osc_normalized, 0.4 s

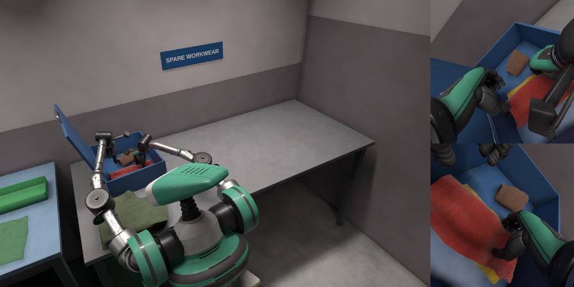R 774 -9 35, -11 -1 -99, 98 14 -11, 54, tips 15 12 124, 21 80 125, 4 81 125, -12 81 122, -28 83 109. L 782 115 147, -1 1 -100, -98 20 2, 42, tips 15 -18 124, 21 -75 125, 4 -75 125, -12 -76 122, -27 -78 109. Base. Camera -530 304 1003, 71 -44 -55, -55 -83 -4

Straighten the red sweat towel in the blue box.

[0.001, -0.002, -0.019, 0.000, 0.000, 0.000, -0.13, 0.000, 0.000, 0.000, 0.000, 0.000, 0.000, 0.000, 0.000, 0.000, 0.000, 0.000, 0.000, 0.000, 0.000, 0.000, 0.005, 0.002, -0.020, 0.000, 0.000, 0.000, 0.14, 0.000, 0.000, 0.000, 0.000, 0.000, 0.000, 0.000, 0.000, 0.000, 0.000, 0.000, 0.000, 0.000, 0.000, 0.000, 0.000, 0.000, 0.000]
